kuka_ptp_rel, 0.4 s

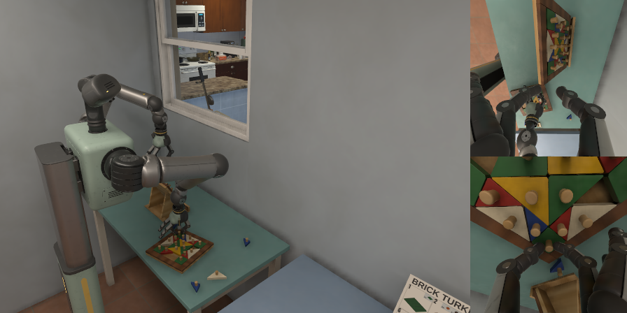R joints 83 6 -127 105 -43 -20 24, 372 36 44, 6 19 -98, -93 37 2, 13, tips 0 -16 145, 23 95 135, 0 15 147, -23 95 135. L joints 131 53 -124 129 -75 18 -18, 419 263 344, 0 -1 -100, 100 0 0, 23, tips 0 22 145, 23 -103 129, 0 -19 146, -23 -101 131. Torso joints 817. Base. Camera -247 -1268 1091, 54 73 -41, 80 -59 1

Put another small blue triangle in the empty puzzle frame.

R: PTP_REL {A1 3.40, A2 -2.71, A3 3.13, A4 0.32, A5 -3.50, A6 3.87, A7 4.82}
R: GRIP(23.8)
R: SET_thumb({thumb_x 0.0, thumb_y -5.1, thumb_z 0.0})
R: SET_index({index_x 0.0, index_y 6.7, index_z -5.5})
R: SET_middle({middle_x 0.0, middle_y 3.2, middle_z 0.0})
R: SET_ring({ring_x 0.0, ring_y 5.9, ring_z -3.9})
L: PTP_REL {A1 0.12, A2 0.12, A3 0.01, A4 -0.02, A5 -0.09, A6 0.11, A7 -0.13}
L: GRIP(23.8)
SET_torso({t1 -0.9})
